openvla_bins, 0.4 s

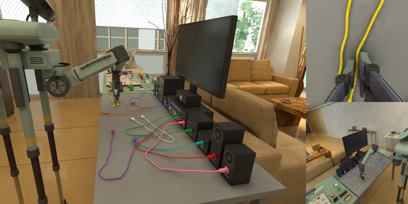R -293 -21 1502, -4 95 31, 87 -12 47, 6. Base. Camera 487, 4 -95 -32

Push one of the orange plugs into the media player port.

128 128 128 128 128 128 46 128 128 128
